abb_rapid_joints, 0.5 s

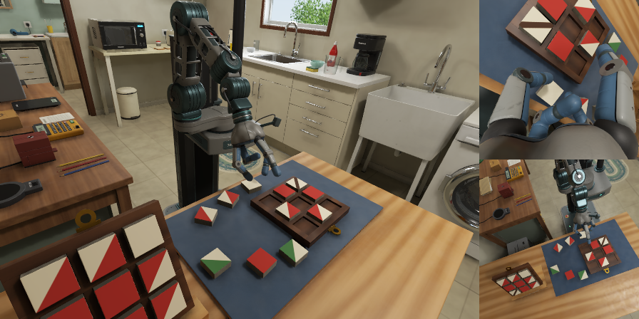R joints 82 -91 0 134 6 14 96, 489 -131 71, 54 -1 -84, 0 -100 1, 38, tips 0 -28 157, 94 0 157, 0 28 158, 23 0 99. Torso joints 527. Base. Camera 971 -569 494, -69 52 -51, 58 81 6
MoveAbsJ [81.8,-91.4,-0.2,133.8,6.1,13.9,96.3], vmax, fine, tool0;
g_MoveTo 37.5;
Set_thumb [0.0,-28.5,157.4];
Set_index [93.6,0.0,157.3];
Set_middle [0.0,28.1,157.6];
Set_ring [23.4,0.0,98.7];
Set_torso [527.4];
Set_base [0.0,0.0,0.0];

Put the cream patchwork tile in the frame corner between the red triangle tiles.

MoveAbsJ [83.0,-91.8,1.9,138.5,5.9,7.1,98.7], vmax, fine, tool0;
g_MoveTo 38.0;
Set_thumb [0.0,-28.4,157.0];
Set_index [93.1,0.0,156.9];
Set_middle [0.0,28.1,158.1];
Set_ring [23.3,0.0,98.7];
